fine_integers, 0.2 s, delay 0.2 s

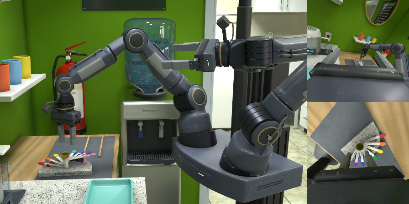R 558 -293 140, 0 0 -100, 56 -83 0, 44. L 356 160 500, 69 -72 -7, -68 -68 29, 110. Base. Camera 834 985 600, -44 -87 -24, -89 45 0
55783,-29337,14014,-29985,-9244,-9,4393,35616,15996,49956,18279,-4756,15020,11000,0,0,0

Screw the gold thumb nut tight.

51459,-28801,16481,-29984,-9237,41,4393,35595,16000,49958,18276,-4760,15029,11000,17,-8,3
